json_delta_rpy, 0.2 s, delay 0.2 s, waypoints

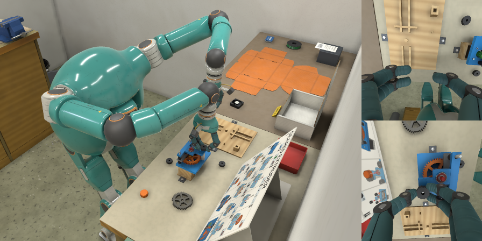R 502 36 972, 0 0 -100, -99 -10 0, 16, tips 0 -17 145, 12 16 146, -12 16 146. L 415 217 986, 0 0 -100, 11 -99 0, 36, tips 0 27 129, 12 -25 131, -12 -26 130. Base. Camera 937 -683 1783, -46 62 -64, 80 61 1

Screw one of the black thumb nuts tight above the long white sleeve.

{"right": {"position": {"x": 0.5, "y": -1.1, "z": 0.5}, "rotation": {"roll": 0.0, "pitch": 0.1, "yaw": -47.3}, "grip": 0.01, "thumb": {"thumb_x": 0.0, "thumb_y": 15.4, "thumb_z": -6.6}, "index": {"index_x": 0.0, "index_y": -11.6, "index_z": -3.9}, "middle": {"middle_x": 0.0, "middle_y": -12.7, "middle_z": -4.8}}, "left": {"position": {"x": -0.2, "y": 0.0, "z": -0.1}, "grip": 0.29, "thumb": {"thumb_x": 0.0, "thumb_y": -0.1, "thumb_z": 0.0}, "index": {"index_x": 0.0, "index_y": 0.7, "index_z": -0.2}, "middle": {"middle_x": 0.0, "middle_y": -0.2, "middle_z": 0.8}}, "base": {"forward": -0.4, "left": 0.4, "turn_left": 0.0}}
